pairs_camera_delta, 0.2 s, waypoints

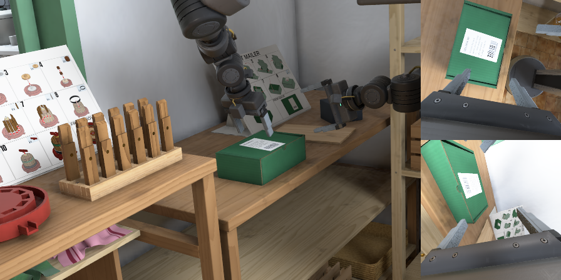R 292 -86 1687, -71 19 68, -33 -94 -8, 110. L 122 -29 1631, 35 74 57, 78 11 -61, 87. Base. Camera 1331, -10 -95 -28

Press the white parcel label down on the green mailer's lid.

R: position x=+0 y=+0 z=+1 rotation rx=+0.1 ry=+0.0 rz=-0.1 | L: position x=-24 y=-5 z=-49 rotation rx=-0.4 ry=+0.2 rz=-0.4 grip=+23 | base forward=+0 left=+0 turn_left=+0.0
